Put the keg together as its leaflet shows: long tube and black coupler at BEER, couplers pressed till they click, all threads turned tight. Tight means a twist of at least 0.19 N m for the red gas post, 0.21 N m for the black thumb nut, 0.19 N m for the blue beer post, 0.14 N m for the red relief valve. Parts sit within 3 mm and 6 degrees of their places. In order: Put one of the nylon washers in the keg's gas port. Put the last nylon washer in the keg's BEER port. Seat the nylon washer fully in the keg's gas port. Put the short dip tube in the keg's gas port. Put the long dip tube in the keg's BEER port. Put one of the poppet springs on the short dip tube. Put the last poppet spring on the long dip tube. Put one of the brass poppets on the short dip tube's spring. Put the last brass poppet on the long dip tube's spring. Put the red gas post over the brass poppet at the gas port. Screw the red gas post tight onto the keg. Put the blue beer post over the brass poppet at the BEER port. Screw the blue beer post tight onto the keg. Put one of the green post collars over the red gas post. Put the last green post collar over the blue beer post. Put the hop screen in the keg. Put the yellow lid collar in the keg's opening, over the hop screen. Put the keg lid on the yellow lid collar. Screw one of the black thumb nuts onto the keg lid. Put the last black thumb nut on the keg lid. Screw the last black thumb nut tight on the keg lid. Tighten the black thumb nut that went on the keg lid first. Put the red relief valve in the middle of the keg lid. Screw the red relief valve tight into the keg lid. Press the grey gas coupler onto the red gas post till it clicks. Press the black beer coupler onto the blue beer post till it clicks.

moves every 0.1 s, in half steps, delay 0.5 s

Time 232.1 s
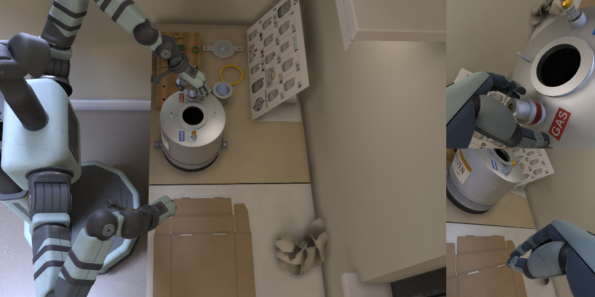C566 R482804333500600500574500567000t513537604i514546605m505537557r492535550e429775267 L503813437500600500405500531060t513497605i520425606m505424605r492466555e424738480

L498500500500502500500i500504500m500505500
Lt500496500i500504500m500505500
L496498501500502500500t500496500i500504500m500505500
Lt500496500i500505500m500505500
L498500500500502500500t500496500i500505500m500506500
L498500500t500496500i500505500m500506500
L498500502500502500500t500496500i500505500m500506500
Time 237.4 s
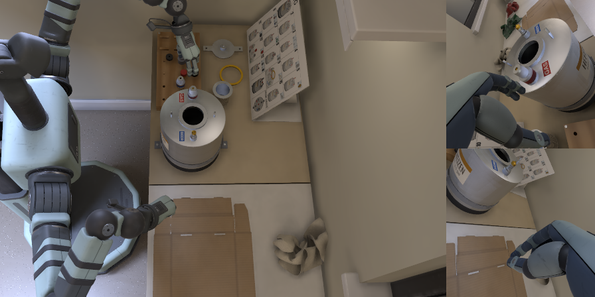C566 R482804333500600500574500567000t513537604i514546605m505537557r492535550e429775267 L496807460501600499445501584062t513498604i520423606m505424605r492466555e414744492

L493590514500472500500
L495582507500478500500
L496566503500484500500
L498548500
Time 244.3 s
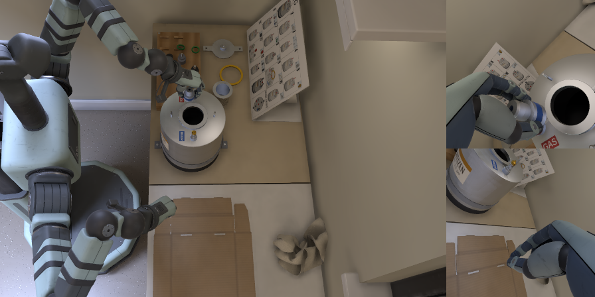C566 R482804332500600500574500567000t513537604i514546605m505537557r492535550e429775267 L501796419500600500404500474027t513483605i520444606m506443605r492464547e427729454

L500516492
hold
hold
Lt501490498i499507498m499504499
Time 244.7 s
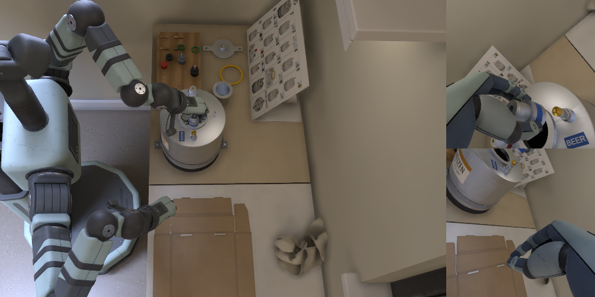C566 R483804332500600500574500567000t513537604i514546605m505537557r492535550e429775267 L504797401500600500407500463027t513482605i520444606m506443605r492464547e432730437

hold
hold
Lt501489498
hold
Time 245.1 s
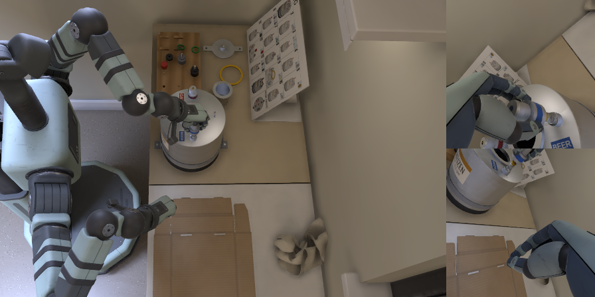C566 R482804333500600500574501567000t513537604i514546605m505537557r492535550e429774267 L505800399500600500407500462027t513482605i520444606m506443605r492464547e434732432

hold
hold
L496498503
hold
L497498505
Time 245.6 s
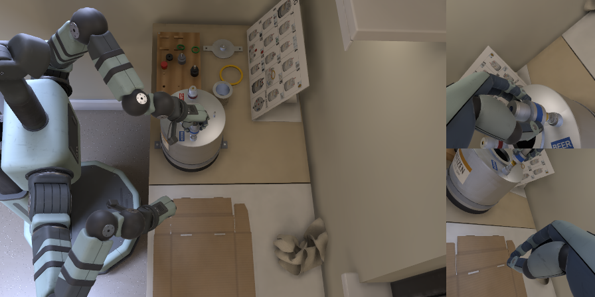C566 R482804332500600500574500567000t513537604i514546605m505537557r492535550e429775267 L505800399500600500407500462027t513483605i520444606m505443605r492464547e434732432

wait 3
L496500501
L498500498
L497502496502500500500
L497502496
L498504498
L498506500
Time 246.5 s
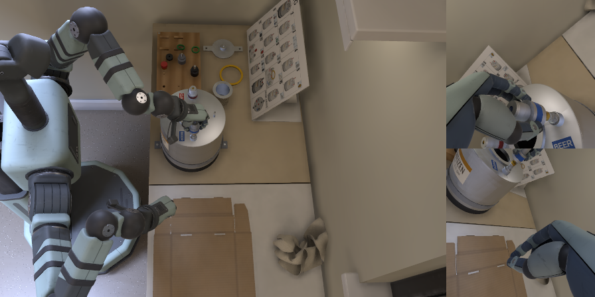C566 R482804332500600500574500567000t513537604i514546605m505537557r492535550e429775267 L505800399500600500407500462027t513483605i520444606m505443605r492464547e434732433

L498508502
L498508502t500489498
L496508503
L496510501
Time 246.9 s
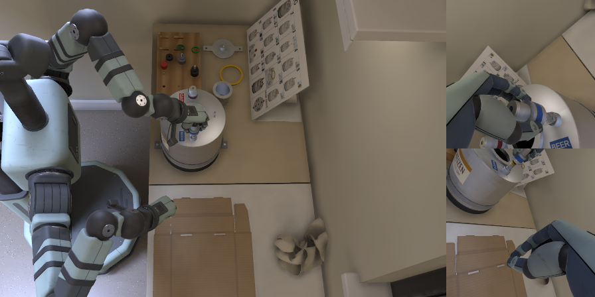C566 R482804332500600500574500567000t513537604i514546605m505537557r492535550e429775267 L505801398500600501407500462027t513483605i520444606m505443605r492464547e434732431

L498510500
L498508502
L498508502
L496508503
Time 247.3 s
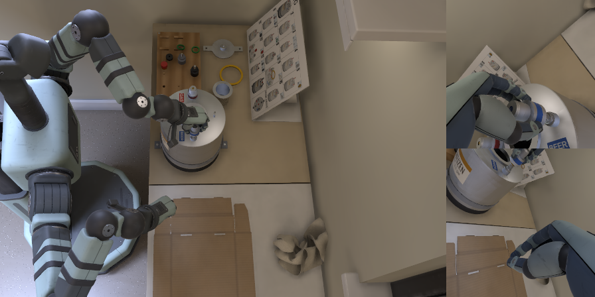C566 R483804333500600500574500567000t513537604i514546605m505537557r492535550e429775267 L505802398500600501407500462027t513483604i520444606m505443605r492464547e435733431

L496508501
L496508501
L498510502
L498510502
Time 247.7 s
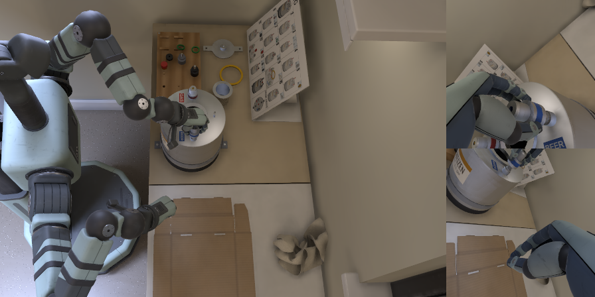C566 R482804332500600500574500567000t513537604i514546605m505537557r492535550e429775267 L505805398500600501407500462027t512483604i520444606m505443605r492464547e436734431

L498508502
L496508501
L496508501
hold
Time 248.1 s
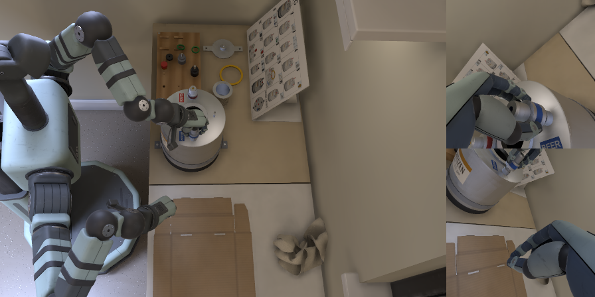C566 R482804332500600500574500567000t513537604i514546605m505537557r492535550e429775267 L505807398500600501407500462027t512483604i520444606m505443605r492464547e436734431

L498502502
L498504502
L496506503
L496506503
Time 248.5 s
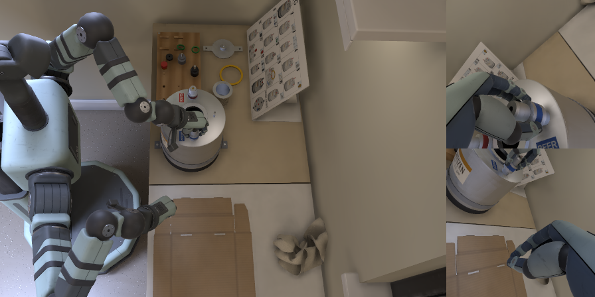C566 R483804333500600500574500567000t513537604i514546605m505537557r492535550e429775267 L505809398500600501407500462027t512483604i520444606m505443605r492464547e437735431

L498506502
L498506502
L498504502
Lt502487497m500504498
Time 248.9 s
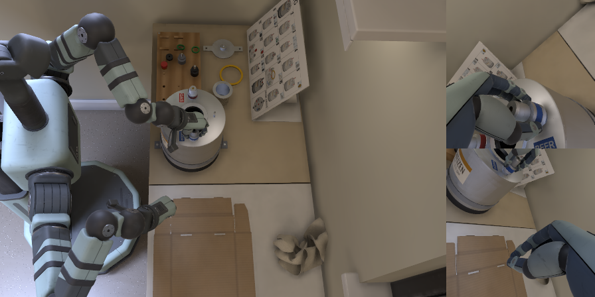C566 R482804332500600500574500567000t513537604i514546605m505537557r492535550e429775267 L505811398500600501407500462027t512483604i520444606m505443605r492464547e438735431

Lt502485497i499507498m500505498
Lt502484497i499508498
hold
hold
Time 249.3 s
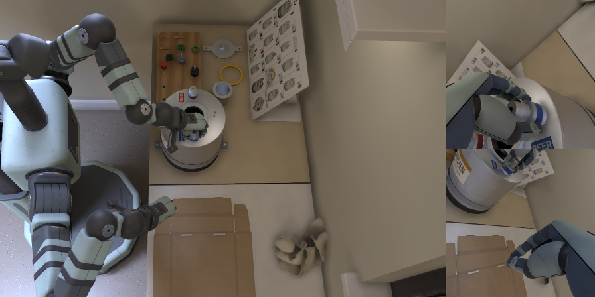C566 R482804332500600500574500567000t513537604i514546605m505537557r492535550e429775267 L505812398500600501407500462027t512483605i520445606m505443605r492464547e439736431

L496502503500516500500
L496502501500534500500
L498504500498550500500
L498504500498564500500
L496504499500578502500
L495504497500586502500e509520592
L495504497498592502500
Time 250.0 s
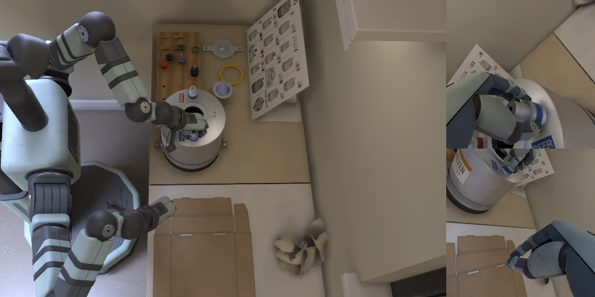C566 R482804332500600500574500567000t513537604i514546605m505537557r492535550e429774267 L505812398500600501404501473027t513483605i520445606m505443605r492464547e438735435

L495502497498594502500
L495502495498592500500
L495502495498582500500
L495502497498552500500
